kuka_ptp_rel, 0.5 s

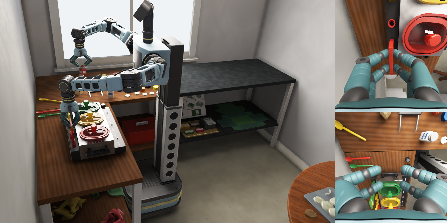R joints 125 67 -118 116 -76 88 46, 418 -281 280, -1 1 -100, -100 1 1, 33, tips 19 -25 109, 19 25 109, -19 24 109, -19 -25 109. L joints 101 51 -108 82 -83 81 -151, 543 309 207, 1 1 -100, -100 1 -1, 1, tips 19 8 130, 19 -9 130, -19 -8 131, -19 9 130. Torso joints 753. Base. Camera 576 1622 1013, -34 -80 -49, -93 35 6

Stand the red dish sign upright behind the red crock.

R: PTP_REL {A1 -0.02, A2 -0.06, A3 0.00, A4 -0.06, A5 0.01, A6 -0.02, A7 -0.01}
R: GRIP(33.4)
L: PTP_REL {A1 -1.31, A2 -0.23, A3 -0.17, A4 -0.38, A5 -0.53, A6 -1.26, A7 -0.05}
L: GRIP(0.0)
L: SET_thumb({thumb_x 0.0, thumb_y 3.3, thumb_z 2.8})
L: SET_index({index_x 0.0, index_y -3.4, index_z 3.9})
L: SET_middle({middle_x 0.0, middle_y -3.8, middle_z 4.9})
L: SET_ring({ring_x 0.0, ring_y 3.5, ring_z 3.9})
